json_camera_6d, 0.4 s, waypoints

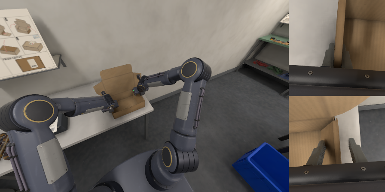R -50 -23 840, -23 28 93, 90 -32 31, 48. L -257 98 776, -20 29 93, 90 -33 30, 9. Base. Camera 664, 0 -67 -74
{"right": {"position": [-0.050, -0.023, 0.840], "rotation": [-0.383, -0.906, 0.180, 0.895, -0.317, 0.313], "gripper": 0.048}, "left": {"position": [-0.257, 0.098, 0.776], "rotation": [-0.397, -0.897, 0.196, 0.896, -0.331, 0.297], "gripper": 0.009}, "base": [0.000, 0.000, 0.000]}

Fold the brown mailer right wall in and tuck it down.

{"right": {"position": [-0.051, -0.008, 0.856], "rotation": [-0.388, -0.903, 0.183, 0.896, -0.323, 0.305], "gripper": 0.037}, "left": {"position": [-0.257, 0.100, 0.779], "rotation": [-0.390, -0.902, 0.186, 0.898, -0.328, 0.295], "gripper": 0.007}, "base": [0.000, 0.000, 0.000]}
